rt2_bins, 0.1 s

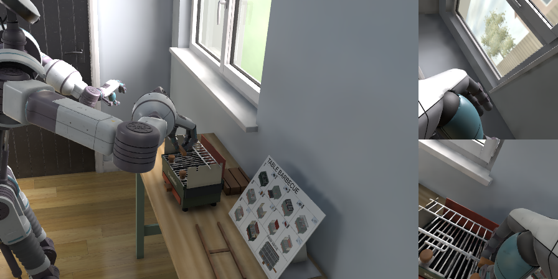R 605 -141 275, 1 11 -99, 100 -2 1, 10, tips 22 42 152, 30 72 154, 6 72 153. L 525 605 222, 50 52 -69, -48 -50 -73, 52, tips 21 -22 153, 30 -94 155, 6 -94 155. Base. Camera 43 -1601 1053, 38 82 -43, 92 -39 7

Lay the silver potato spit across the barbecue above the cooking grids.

0 135 111 126 128 128 129 255 128 128 128 128 128 128 128 128 128 128 128 128 128 128 128 144 128 128 128 128 128 128 128 128 128 128 128 128
